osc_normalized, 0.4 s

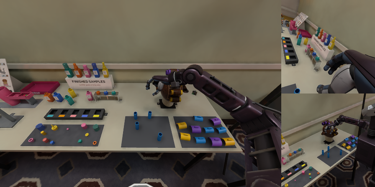R 524 -60 1004, -4 43 -90, 75 61 25, 32, tips 13 18 104, 20 62 105, 5 62 105, -9 34 56, -18 33 50. Base. Head 0 42. Camera 135 -3 1337, 74 0 -67, -1 -100 0

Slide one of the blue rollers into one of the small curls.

[0.003, -0.007, -0.380, -0.336, -0.089, 0.228, 0.23, -0.006, -0.004, 0.000, 0.000, -0.003, 0.006, 0.006, -0.001, 0.000, 0.000, 0.000, 0.000, 0.000, 0.000, 0.000, 0.000, 0.000, 0.000, 0.000, 0.000]
